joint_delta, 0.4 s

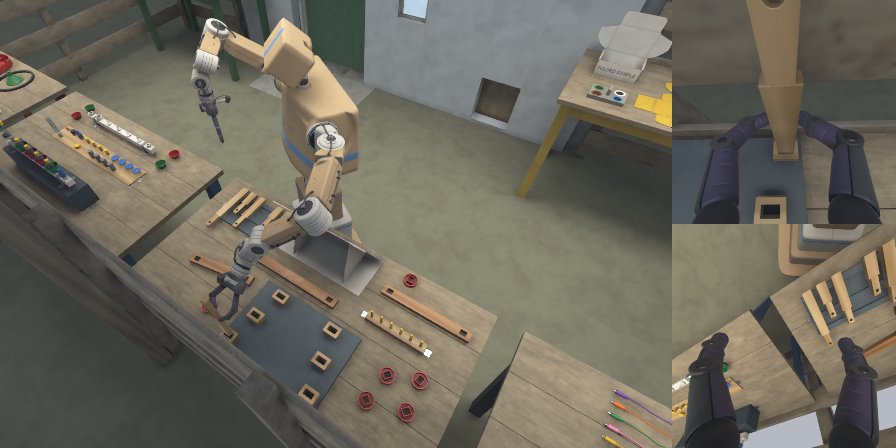R joints 127 24 -103 106 -84 32 80, 360 -193 1191, 0 0 -100, 0 100 0, 126, tips 0 -74 146, 0 74 147. L joints 95 63 -123 91 -24 -47 -135, 554 572 1053, 71 48 -52, 56 -83 0, 27, tips 0 22 145, 0 -22 146. Torso joints 617. Base. Camera 353 1227 2200, -20 -58 -79, -93 38 -4

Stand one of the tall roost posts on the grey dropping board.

L491498493496521497495485t500468483i500546471 B500500500
